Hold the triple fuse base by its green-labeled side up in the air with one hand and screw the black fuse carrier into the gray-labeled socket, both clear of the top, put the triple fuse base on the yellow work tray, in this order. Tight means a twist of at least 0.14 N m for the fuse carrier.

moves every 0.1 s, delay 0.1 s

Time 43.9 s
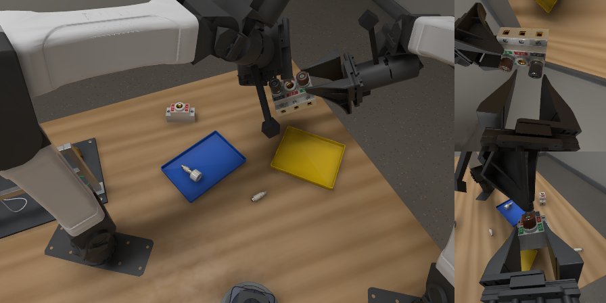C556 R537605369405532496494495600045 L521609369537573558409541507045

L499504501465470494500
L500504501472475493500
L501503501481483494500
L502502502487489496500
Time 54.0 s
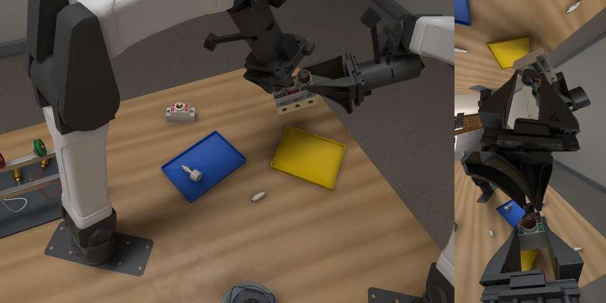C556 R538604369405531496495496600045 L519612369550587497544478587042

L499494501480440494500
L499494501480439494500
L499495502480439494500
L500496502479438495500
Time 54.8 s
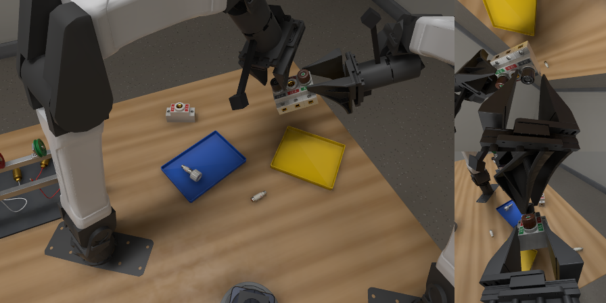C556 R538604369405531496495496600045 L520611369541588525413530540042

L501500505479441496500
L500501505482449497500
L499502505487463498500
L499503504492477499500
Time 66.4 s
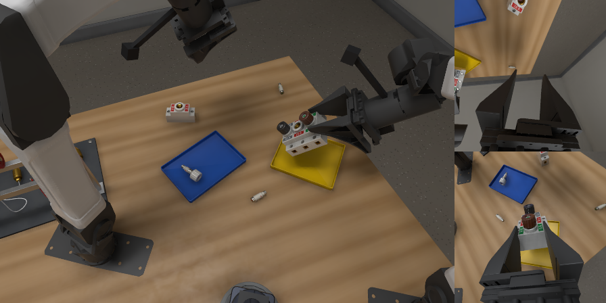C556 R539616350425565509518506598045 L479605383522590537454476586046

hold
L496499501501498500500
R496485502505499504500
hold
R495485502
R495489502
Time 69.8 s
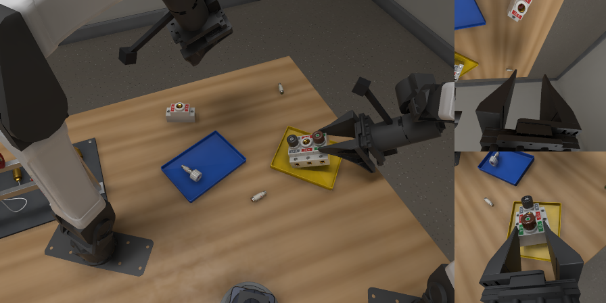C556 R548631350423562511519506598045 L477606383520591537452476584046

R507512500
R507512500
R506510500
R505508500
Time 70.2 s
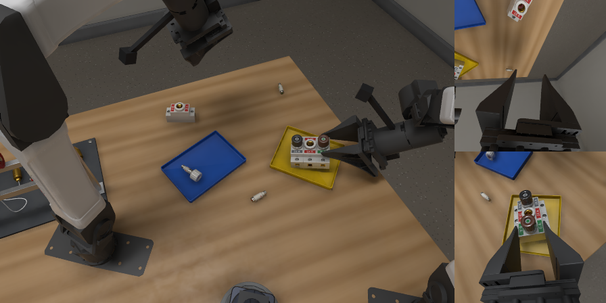C556 R550634349423563512520505598045 L477606383520591537452476584046

R503507500
R503506501
hold
hold
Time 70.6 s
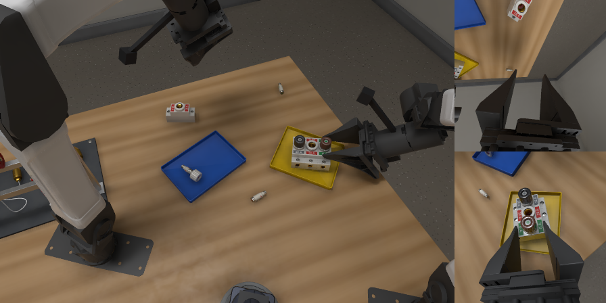C556 R551636349423563512519505598045 L477606383520591537452476584046

hold
R501504501
R501506501
R501508500
R501508500
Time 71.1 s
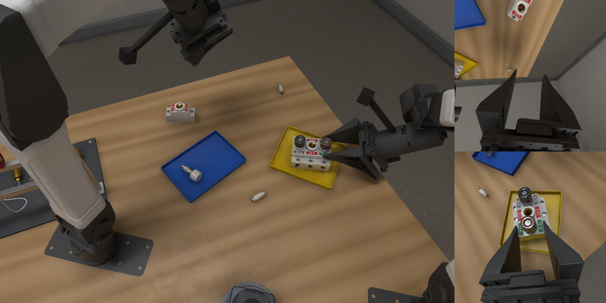C556 R551636349423563512519505598045 L477606383520591537452476584046

R501507500
hold
hold
R501504500501499500525
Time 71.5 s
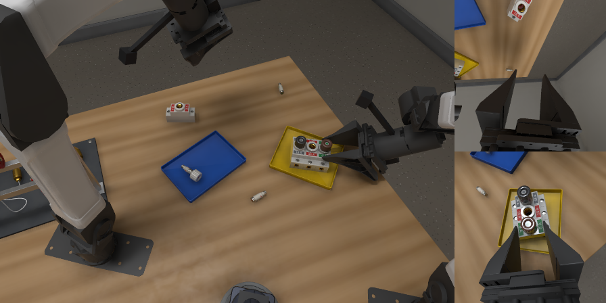C556 R551638349423563512520505598045 L477606383520591537452476584046

hold
hold
hold
hold
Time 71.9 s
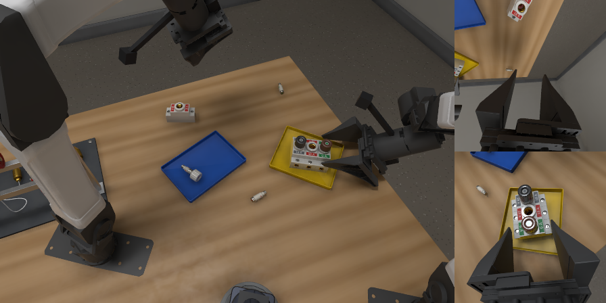C556 R551638349423563512519505598070 L477606383520591537452476584046

hold
R502490503502500499500
R503478505
R506463506503501499500
R509454506
R512450503
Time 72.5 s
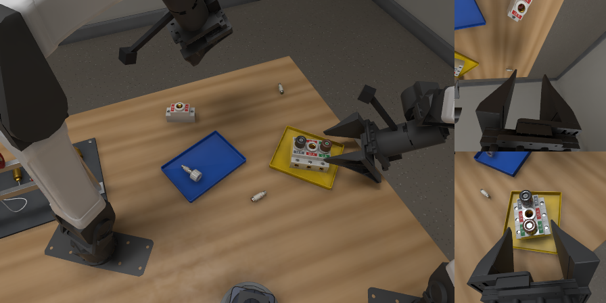C556 R551633349423563512519506598070 L477606383520591537452476584046

R512452501
R511459498
R509465497502500500500
R506474497
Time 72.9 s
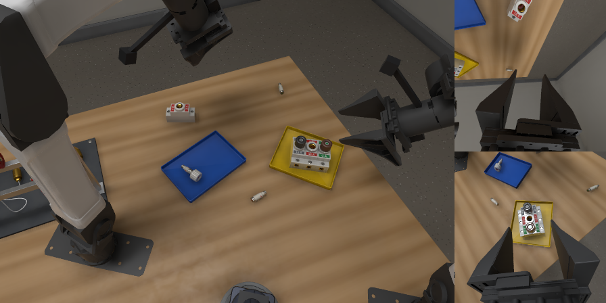C556 R555617350423563513520504598070 L477606383520591537451476584046

R504481499
R502487500
hold
hold
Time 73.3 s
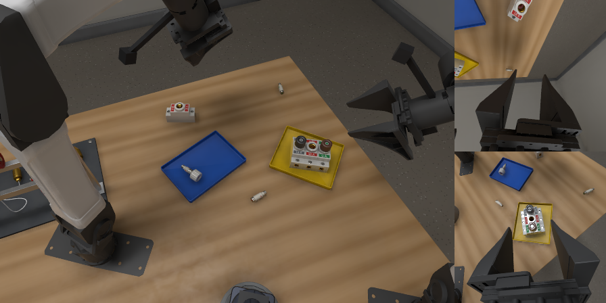C556 R557612349423563513520504598070 L477606383520591537451476584046

hold
hold
hold
hold
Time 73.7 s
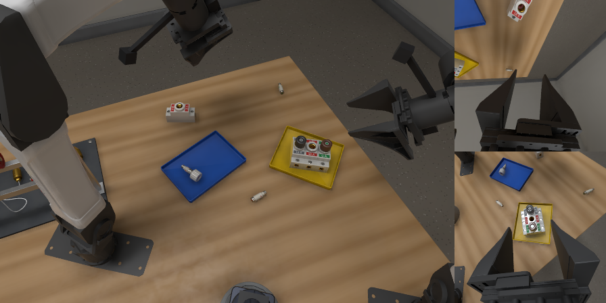C556 R557612349423563513520504598070 L477606383520591537451476584046

hold
hold
hold
hold
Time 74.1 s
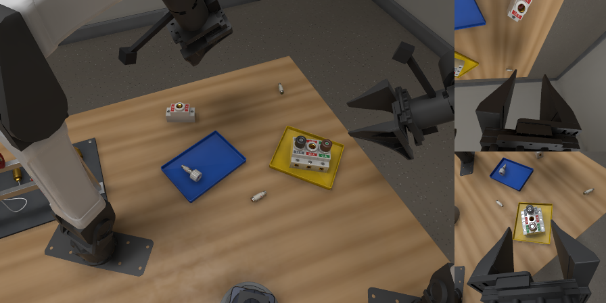C556 R557612349423563513520504598070 L477606383520591537451476584046

done
